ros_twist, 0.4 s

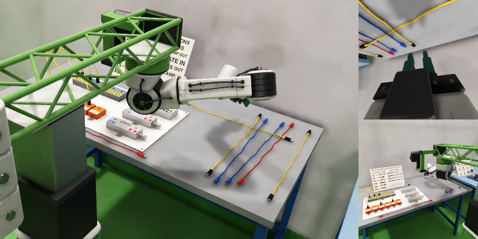R 896 -157 962, 63 -17 -76, 26 97 0, 26. Base. Camera -639 -631 1813, 76 39 -53, 50 -86 8

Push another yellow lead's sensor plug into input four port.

twist: {linear: {x: 0.054, y: -0.116, z: -0.064}, angular: {x: -0.02, y: -0.13, z: 0.50}}
gripper: {position: 0.026}
cmd_vel: {linear: {x: 0.000, y: 0.000}, angular: {z: 0.000}}
